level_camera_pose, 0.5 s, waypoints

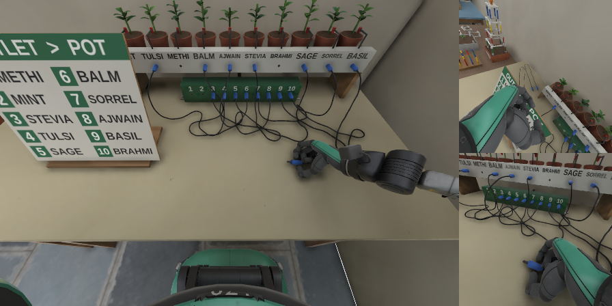R 197 411 245, -52 85 3, 4 -1 100, 14, tips 18 26 106, 17 68 107, 7 43 74, -10 40 66, -21 39 59. L -285 -7 307, 48 65 59, 87 -28 -40, 14, tips 17 -26 106, 17 -68 108, 6 -43 74, -10 -40 66, -21 -39 59. Base. Head 0 43. Camera 408, 0 82 57, 100 0 0
R549603311448585503504499600014t500500500i500500500m500500500r500500500l500500500 L429498327548565559587472460014t500500500i500500500m500500500r500500500l500500500 B500500500 E500500

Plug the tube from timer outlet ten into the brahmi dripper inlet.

R550604311448585502504499600004t501509498i502491497m500500498r500500498l500500497 L429499327548565558587471460015m500500499 B500500501 E496497
